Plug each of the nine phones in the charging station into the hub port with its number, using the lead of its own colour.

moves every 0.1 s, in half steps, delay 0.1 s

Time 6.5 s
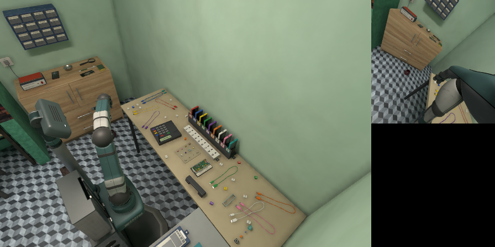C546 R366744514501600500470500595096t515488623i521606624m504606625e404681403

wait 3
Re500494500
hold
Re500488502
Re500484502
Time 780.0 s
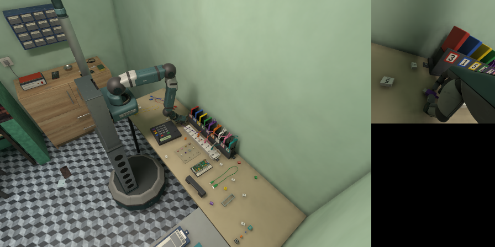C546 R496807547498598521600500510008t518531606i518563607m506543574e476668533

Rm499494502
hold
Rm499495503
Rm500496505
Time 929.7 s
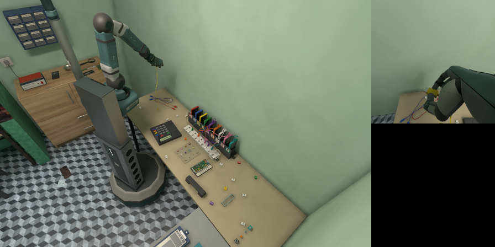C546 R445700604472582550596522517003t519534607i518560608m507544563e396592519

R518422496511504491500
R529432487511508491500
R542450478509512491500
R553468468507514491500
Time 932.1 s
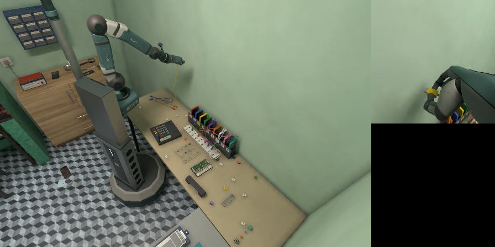C546 R490680578517574565598496479003t519534607i518560608m507544563e390592513

hold
hold
hold
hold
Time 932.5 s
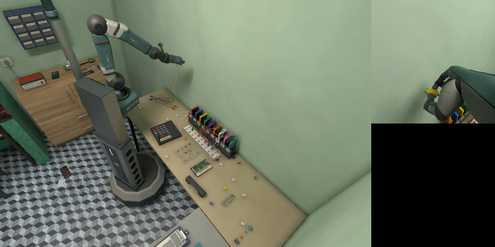C546 R490680578517574565598496479003t519534607i518560608m507544563e390592513

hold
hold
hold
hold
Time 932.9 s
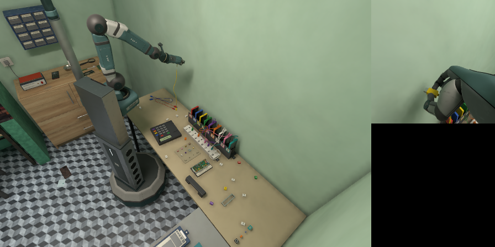C546 R490680578517574565598496479003t519534607i518560608m507544563e390592513

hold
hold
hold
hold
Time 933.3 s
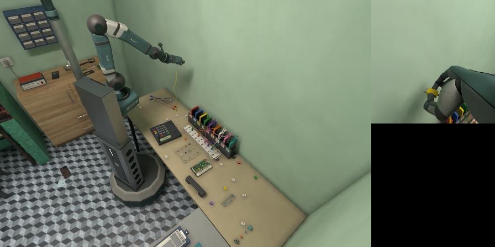C546 R490680578517574565598496479003t519534607i518560608m507544563e390592513

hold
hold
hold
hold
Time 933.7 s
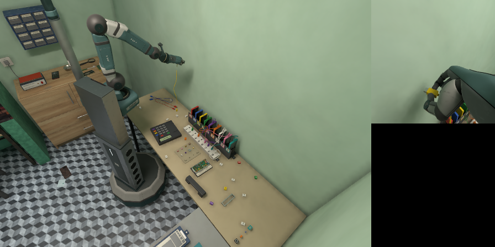C546 R490680578517574565598496479003t519534607i518560608m507544563e390592513

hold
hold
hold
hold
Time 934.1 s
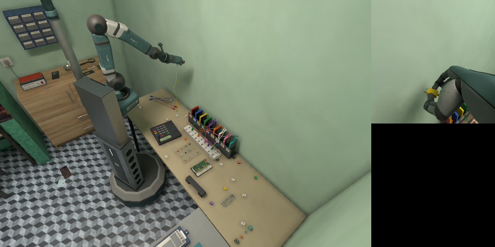C546 R490680578517574565598496479003t519534607i518560608m507544563e390592513

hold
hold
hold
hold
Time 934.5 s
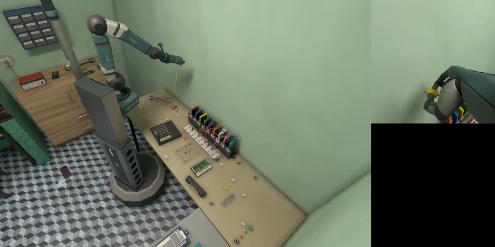C546 R490680578517574565598496479003t519534607i518560608m507544563e390592513

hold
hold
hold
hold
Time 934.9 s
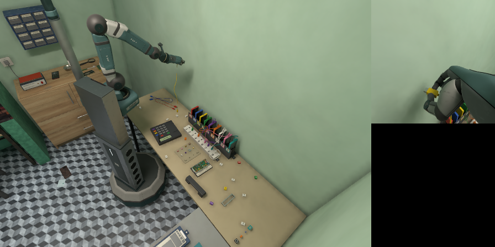C546 R490680578517574565598496479003t519534607i518560608m507544563e390592513

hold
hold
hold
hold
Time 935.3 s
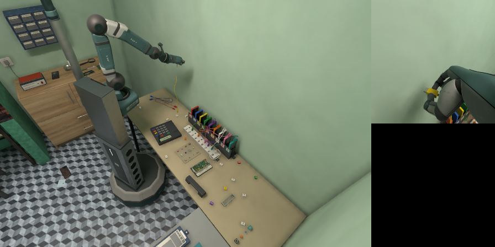C546 R490680578517574565598496479003t519534607i518560608m507544563e390592513

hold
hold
R504500500
R519504494508506495500
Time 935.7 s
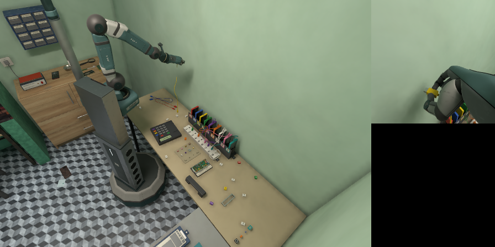C546 R490680578517574565598496479003t519534607i518560608m507544563e391592514

R537508488513512491500
R547510485517514490500
R547514485517514490500t501523484m500501499
R533522488511510493500
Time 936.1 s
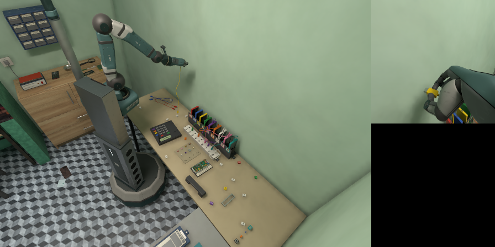C546 R499681575527566570595492470003t519534607i518560608m507544563e396592516

R517530492506506495500
R505532491502504500500
R501530490500504504500
R499526486501504508500
